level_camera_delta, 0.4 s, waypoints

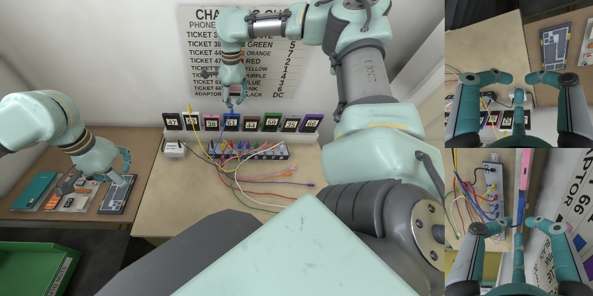R 38 387 550, 7 100 0, 45 -3 89, 26, tips 0 -21 147, 18 11 146, -18 10 147. L -280 428 248, 12 99 6, -96 13 -26, 24, tips 0 20 132, 17 -10 133, -18 -10 133. Base. Head -33 50. Camera 599, 0 77 64, 100 0 0

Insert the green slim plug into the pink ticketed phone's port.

R473476451496443501499t500500500i499500500m500500500 L485498480503476489499t500500500i501500500m500501500 B500500500 E500500
